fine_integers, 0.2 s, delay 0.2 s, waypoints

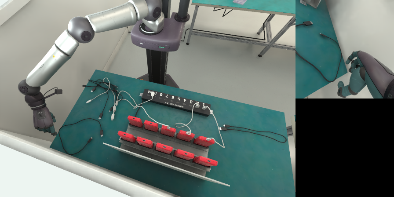R 708 -353 70, 20 -11 -97, 74 66 8, 38, tips 15 10 114, 15 83 115, 7 44 74, -10 40 66, -21 39 59. Base. Camera 736 211 754, -42 -18 -89, -29 96 -6
70756,-35262,7045,11989,26506,-244,3829,1490,1016,11384,1517,8326,11483,660,4364,7419,-978,3998,6597,-2125,3931,5950,0,0,0

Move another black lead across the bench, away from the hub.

67974,-34801,7665,11942,26490,-131,2143,1689,2232,10661,1717,7126,10783,662,4346,7371,-980,4000,6626,-2072,3950,5949,-31,26,1
